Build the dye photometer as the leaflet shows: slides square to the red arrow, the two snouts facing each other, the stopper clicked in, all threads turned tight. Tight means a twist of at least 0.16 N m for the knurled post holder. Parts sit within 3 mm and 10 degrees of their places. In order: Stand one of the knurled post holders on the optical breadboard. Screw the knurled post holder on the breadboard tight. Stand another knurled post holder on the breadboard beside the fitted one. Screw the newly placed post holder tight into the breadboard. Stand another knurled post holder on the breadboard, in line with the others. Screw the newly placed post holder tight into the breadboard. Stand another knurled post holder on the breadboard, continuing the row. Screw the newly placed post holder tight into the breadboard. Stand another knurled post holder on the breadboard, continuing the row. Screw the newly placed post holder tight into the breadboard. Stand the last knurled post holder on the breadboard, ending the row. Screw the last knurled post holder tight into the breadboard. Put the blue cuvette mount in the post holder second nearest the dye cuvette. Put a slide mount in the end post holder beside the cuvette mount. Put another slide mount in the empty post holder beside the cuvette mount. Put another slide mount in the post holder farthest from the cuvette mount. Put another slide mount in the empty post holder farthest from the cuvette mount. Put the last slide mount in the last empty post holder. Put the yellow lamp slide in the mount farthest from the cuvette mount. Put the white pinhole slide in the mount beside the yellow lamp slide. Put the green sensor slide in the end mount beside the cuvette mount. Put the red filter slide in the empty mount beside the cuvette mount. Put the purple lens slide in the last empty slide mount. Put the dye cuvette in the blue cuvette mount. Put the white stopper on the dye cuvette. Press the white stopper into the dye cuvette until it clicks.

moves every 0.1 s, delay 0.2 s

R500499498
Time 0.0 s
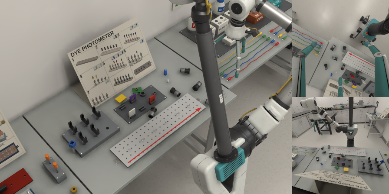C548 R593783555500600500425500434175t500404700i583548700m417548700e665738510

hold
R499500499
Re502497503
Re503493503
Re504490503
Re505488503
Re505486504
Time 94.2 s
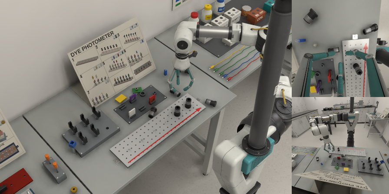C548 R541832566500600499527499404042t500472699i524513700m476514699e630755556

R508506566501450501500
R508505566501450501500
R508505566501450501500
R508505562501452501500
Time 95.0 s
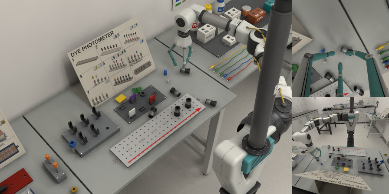C548 R546837606500600499596499472042t500472699i524513700m476514699e620759557

hold
hold
R500508499
R500517499
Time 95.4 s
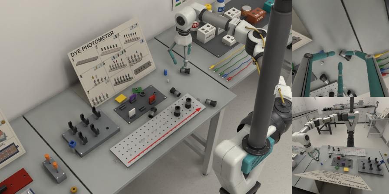C548 R546836608500600500597500476042t500472699i524513700m476514699e620759557

R500524499500501500500
R499523500
R500521499
R500517499
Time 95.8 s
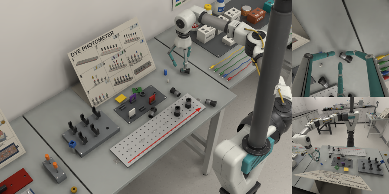C548 R546843608500600500597500476042t500472699i524513700m476514699e619762557

R500512498
hold
hold
hold
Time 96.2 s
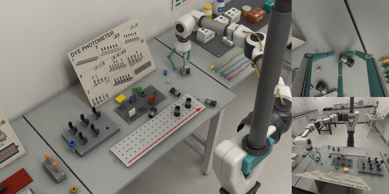C548 R546848608500600500597500475042t500472699i524513700m476514699e619765557

hold
Ri498499501m502499501
Ri496498500m503498500
Ri495498500m504498500
Ri495497499m504498500
Ri495497499m504498500
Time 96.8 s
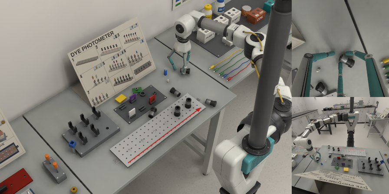C548 R546848608500600500597500475039t500472699i521512700m478512700e619765557

Ri495497499m504498499
Ri495498499m505497499
Ri495498499m506497499
hold
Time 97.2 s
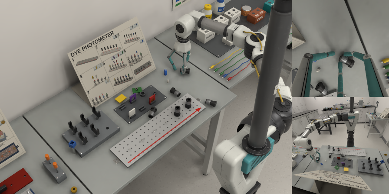C548 R546848608500600500597500475033t500472699i517509699m481510699e619765557

Rm505499499
Rm504500499
hold
hold
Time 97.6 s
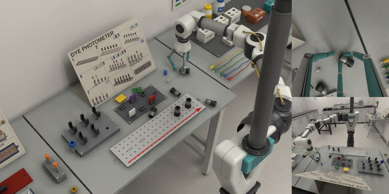C548 R546848608500600500597500475032t500472699i517508699m482509700e619765557

R502494498
R504490497
R508486496
R510484496
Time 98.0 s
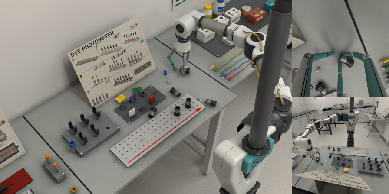C548 R546847608500600500597500475032t500472699i517508699m482509700e620764557

R512485495
R513486495500500501500
R516489494502500509500
R519490494504500517500
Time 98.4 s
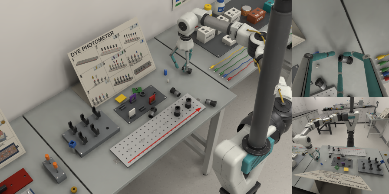C548 R550843607500600500597500475032t500472699i517508699m482509700e624762557

R522493493506500525500
R522494493507500528500e581510480
R522498492507500529500
R521500492508500530500
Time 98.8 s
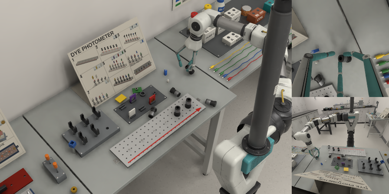C548 R554841606478597505595522476031t500472699i516508699m482509700e645764553

R521503492508500530500
R521503493507500528500
R516502496505500521500
hold
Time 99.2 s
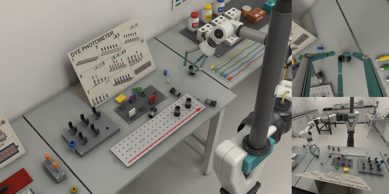C548 R559840604449585513583552479031t500472699i516507699m482509699e668768543

hold
hold
hold
R500499498
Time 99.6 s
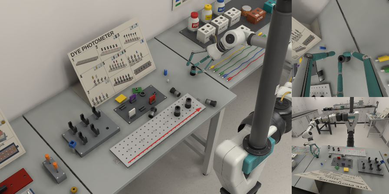C548 R561840604441579515577561481031t500472699i516508699m482509699e674769540

R499499498500500499500i497500499m503500499
R497498498498500491500i499500500m501500500
R494497499496500482500t500499500i501500500m499500500
R492496500494500475500t500498500i501501500m498501500
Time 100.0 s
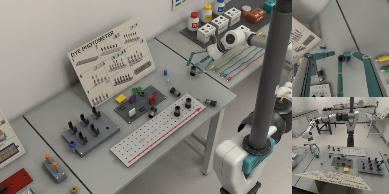C548 R561841604442580514578560480031t500472699i517508699m482509699e673769540

R491496501493500472500t500497500i501502500m498502500
R492496502493500470500t500497500i502502500m498502500
R492496501493500470500t500497500i504503500m496503500
R492497501493500469500t500499500i507505500m494504500
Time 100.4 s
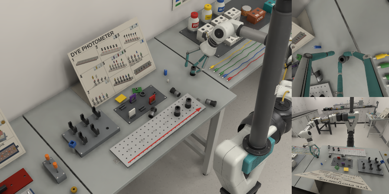C548 R560841604466594508591535478036t500469699i518509699m480510699e659766548

R493498500493500471500t500501500
R497498499495500478500t500503500
R502498498
R506498497e493496501
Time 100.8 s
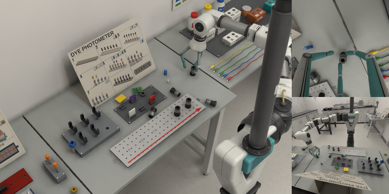C548 R559842605496600500597504476046t500469699i525514699m474514699e638763555

R508499496
hold
hold
hold
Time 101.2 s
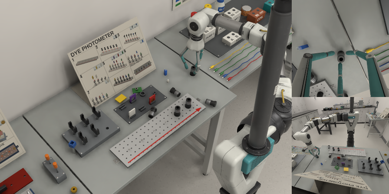C548 R562842604500600500597500476046t500471699i525514699m474514699e637762555

hold
R500498498t500504501i496498500m505498500
hold
R500497498t500504500i496498500
Rt500506500i496498500m504498500
R500498498t500506500i496498500m504498500
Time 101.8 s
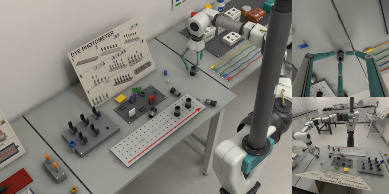C548 R562842604500600499597500476038t500474700i522512699m479512699e637762555

Rt500505500i496498500m504498500
Rt500506500i496498500m504498500
Rt500505500i496498500m504498500
Rt500505500i496498500m504497500
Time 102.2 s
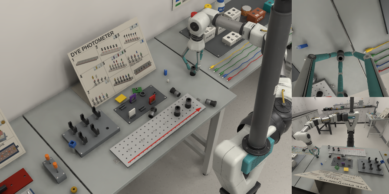C548 R562842604500600500597500476026t500481700i517510699m483510699e637761555

Rt500500499i500499500m500499500
Rt500506498i493496498m506496498
Rt500512496i487492495m513493495
R500496498t500515495i482490493m518490493
R500482498501499500500i482489493
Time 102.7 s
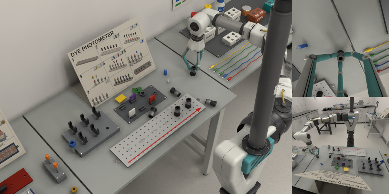C548 R562842604500600499597500476020t500485699i515509700m485508699e637762555

R498468494501495500500
R491464481500479500500i482488492
R484470465500461500500
R479479454500447500500
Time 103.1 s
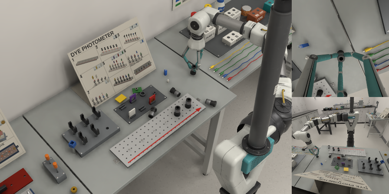C548 R562836603500600500598500479019t500486699i515509700m486508699e638759555

R477484449500441500500i483489493m517491493
R476487447499439500500e497495500
R476489446499438500500e493495501
R475489446499438500500e492495501
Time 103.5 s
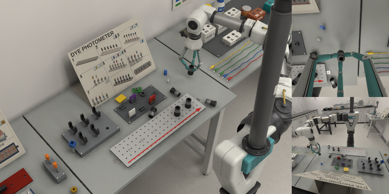C548 R555830590500600501594500533018t500486699i515509699m486508699e638757555

R476489445499438500500e489498502
R476489446499438500500e487497502
R476489446499437500500e485497502
R476489446499437500500e483497502
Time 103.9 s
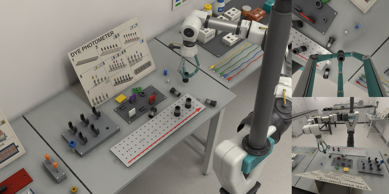C548 R548827573500600501553499585018t500486699i515509699m487508699e634756555

R475489446499437500500e480496502
R476490446499438500500t500512496m517492494
R475489446499438500500
R476489446500438500500
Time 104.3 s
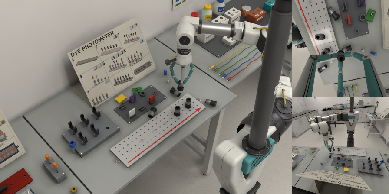C548 R540824556500600500487500599018t500486699i515509699m487508699e628754556

R476489446500438500500
R476489446499438501500
R476490446499438500500e467497499
R476495447499439500500e465498498
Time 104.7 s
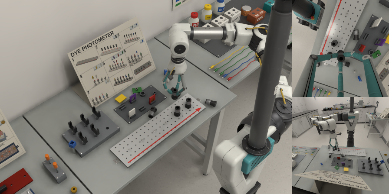C548 R533821540500600501428500569018t500486699i515509699m487508699e618753556

R478503451499443500500e465500497
R483517462499457500500
R490530476499473500500
R496539488500487501500
